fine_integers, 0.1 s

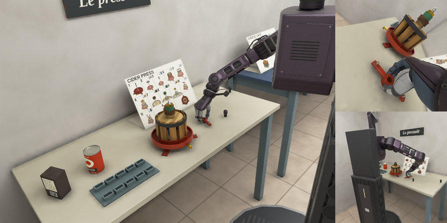R 456 -199 15, 0 1 -100, 40 91 0, 21, tips 13 21 104, 20 55 105, 5 54 105, -8 34 53, -18 33 48. Base. Camera 8 852 670, 47 -75 -47, -87 -49 -8
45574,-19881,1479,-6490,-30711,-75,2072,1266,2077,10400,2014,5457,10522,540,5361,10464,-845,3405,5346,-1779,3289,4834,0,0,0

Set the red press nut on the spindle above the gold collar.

45585,-19856,1624,-6492,-30714,-77,553,1476,4272,9687,1832,4256,10124,432,4354,10063,-848,3413,5219,-1677,3289,4691,10,-10,1
